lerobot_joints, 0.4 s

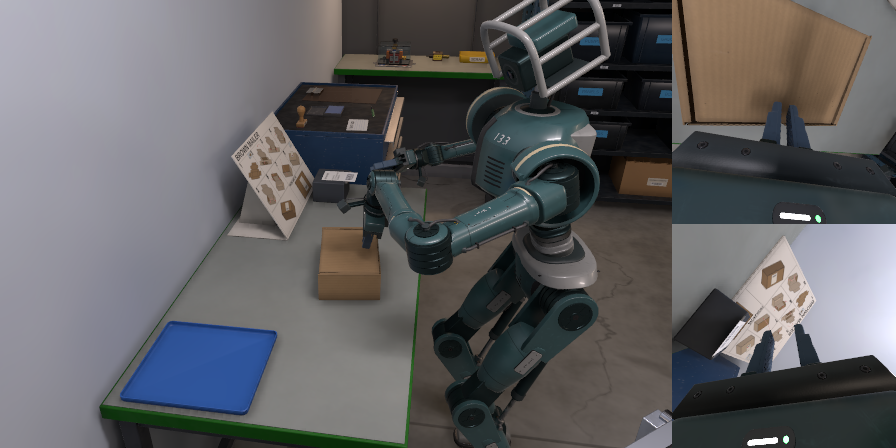R joints -57 47 35 118 -8 21 -82, 372 -418 137, 95 31 -7, -20 77 60, 30. L joints 77 28 -86 110 -108 73 -100, 424 3 107, 15 -29 -94, -6 -96 29, 9. Torso joints 384. Base. Camera 502 1295 863, 0 -88 -48, -100 1 -1
{"right_j1.pos": -57.5, "right_j2.pos": 46.9, "right_j3.pos": 34.9, "right_j4.pos": 117.5, "right_j5.pos": -7.5, "right_j6.pos": 20.8, "right_j7.pos": -82.2, "right_grip.pos": 27, "left_j1.pos": 77.2, "left_j2.pos": 28.1, "left_j3.pos": -86.2, "left_j4.pos": 109.7, "left_j5.pos": -107.7, "left_j6.pos": 73.3, "left_j7.pos": -100.4, "left_grip.pos": 8, "t1.pos": 384.4, "forward.pos": 0.0, "left.pos": 0.0, "turn_left.pos": 0.0}

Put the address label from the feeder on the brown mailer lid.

{"right_j1.pos": -55.4, "right_j2.pos": 38.3, "right_j3.pos": 35.4, "right_j4.pos": 121.8, "right_j5.pos": 8.6, "right_j6.pos": 0.6, "right_j7.pos": -63.6, "right_grip.pos": 27, "left_j1.pos": 85.9, "left_j2.pos": 16.7, "left_j3.pos": -84.7, "left_j4.pos": 87.5, "left_j5.pos": -95.2, "left_j6.pos": 86.7, "left_j7.pos": -110.9, "left_grip.pos": 24, "t1.pos": 384.3, "forward.pos": 0.1, "left.pos": 0.1, "turn_left.pos": 0.0}
